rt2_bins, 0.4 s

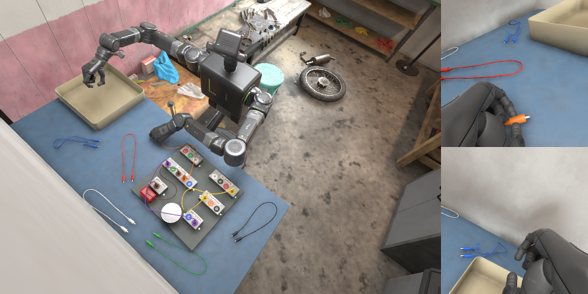R 535 -433 188, 37 21 -90, 92 0 38, 11, tips 18 29 106, 17 65 108, 6 43 74, -10 40 66, -22 39 60. L 443 -132 -2, -14 -37 -92, -94 35 0, 2, tips 17 -33 107, 19 -57 109, 6 -43 74, -10 -40 66, -21 -39 60. Base. Camera 897 472 1103, -48 -23 -85, -62 78 13

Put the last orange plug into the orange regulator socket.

0 128 128 128 128 128 128 227 128 128 128 128 128 128 128 128 128 128 128 128 128 128 128 131 136 157 139 122 128 254 128 126 128 128 129 128 128 129 124 128 128 124 129 127 125 128 128 128
